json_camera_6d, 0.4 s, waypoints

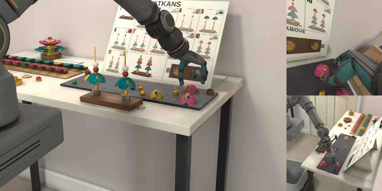R 147 -42 1080, 0 85 53, 99 -6 10, 34, tips 13 8 104, 13 71 105, 5 37 62. Camera 344, 0 -95 -31
{"arm": {"position": [0.147, -0.042, 1.080], "rotation": [-0.115, -0.531, 0.839, 0.993, -0.058, 0.099], "gripper": 0.034, "thumb": [0.013, 0.008, 0.104], "index": [0.013, 0.071, 0.105], "middle": [0.005, 0.037, 0.062]}}

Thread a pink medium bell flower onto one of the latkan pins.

{"arm": {"position": [0.146, -0.024, 1.104], "rotation": [-0.123, -0.531, 0.839, 0.992, -0.061, 0.107], "gripper": 0.034, "thumb": [0.013, 0.008, 0.104], "index": [0.013, 0.071, 0.105], "middle": [0.005, 0.037, 0.062]}}
